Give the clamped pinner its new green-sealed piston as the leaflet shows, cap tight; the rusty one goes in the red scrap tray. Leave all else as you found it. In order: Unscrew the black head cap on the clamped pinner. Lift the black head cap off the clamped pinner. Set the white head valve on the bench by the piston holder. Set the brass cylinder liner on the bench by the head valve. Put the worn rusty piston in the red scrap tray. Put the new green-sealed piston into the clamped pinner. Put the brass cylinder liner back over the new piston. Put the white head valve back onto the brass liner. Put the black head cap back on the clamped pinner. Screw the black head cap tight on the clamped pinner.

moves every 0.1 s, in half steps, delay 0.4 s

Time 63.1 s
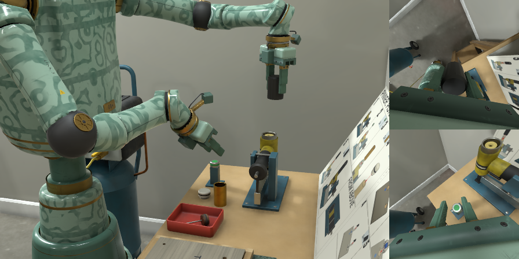C518 R513606542554571545565499424034e441563458 L560575582500600500547500412046e508523632

R500532500
R500526500
R498516499
R498504499
hold
hold
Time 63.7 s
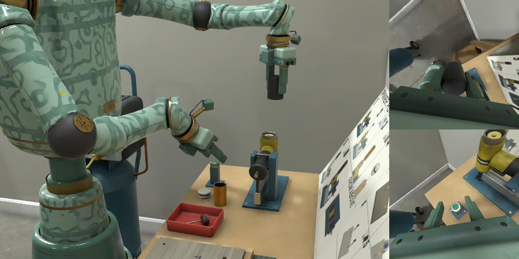C518 R513611542554571545565499424050e441564459 L560575582500600500547500412046e508523632

R500498500500500500460
R500498500500500500460
R500500500500500500460
R500500500500500500490
R498500499500500500490
R498500499500500500490
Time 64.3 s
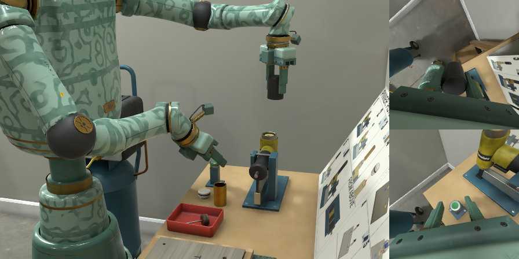C518 R513613542554571545565499424045e440564460 L560575582500600500547500412046e508523632

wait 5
R500480500
R500458500
R499436502e510488492
R502422501
R516412500500502500500
R538412499500504500500
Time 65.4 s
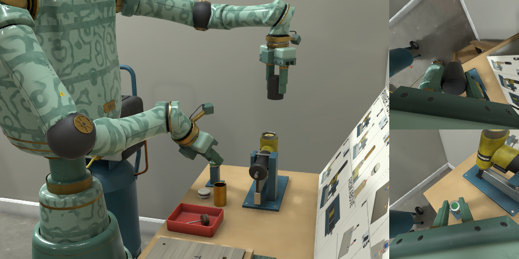C518 R513612542554571545565499424024e441564459 L560575582500600500547500412046e508523632

R562424497500506500500
R583438493500508500500e552464521
R590444493500508500500
R590446493500508500500
R588450492500508500500
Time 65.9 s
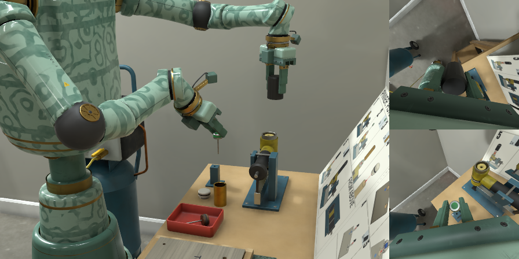C518 R517591542554571545564499423024e447558457 L560575582500600500547500412046e508523632

R583460493499508497500
R556488496499506497500
R524516498
R506520497501502498500
hold
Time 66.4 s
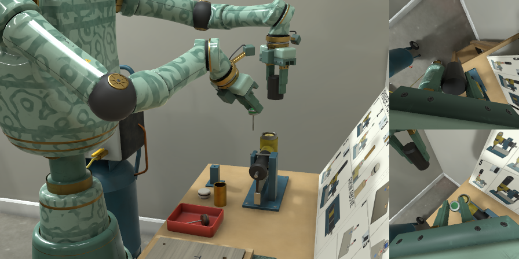C518 R541576540557572540558500419024e462546464 L560575582500600500547500412046e508523632

hold
hold
R499506502
R500512500
R498514499
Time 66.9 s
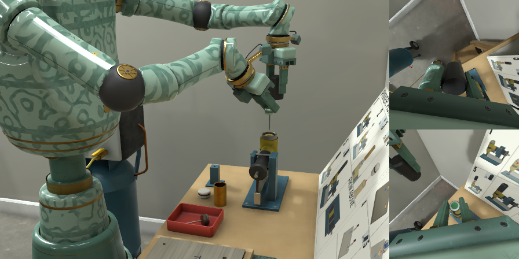C518 R549577539559571539556499417024e465544468 L560575582500600500547500412046e508523632

R497514501
hold
hold
hold
R498514499
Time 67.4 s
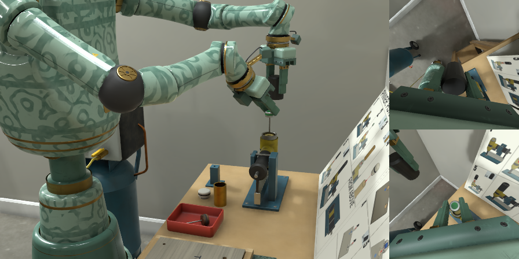C518 R549579539559571539555499417024e464545468 L560575582500600500547500412046e508523632

R498530499
R500540500
R500542500
R498534499e491516511
R498520499e492512509
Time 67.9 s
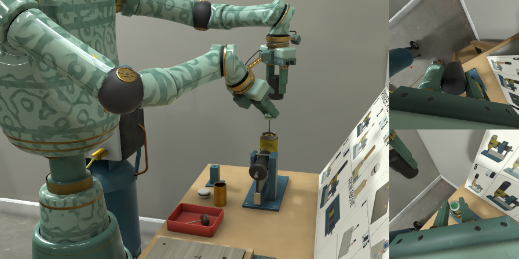C518 R549581539559571539556499417024e464545469 L560575582500600500547500412046e508523632

R497510501e497506505
hold
hold
hold
R498498499500500500532
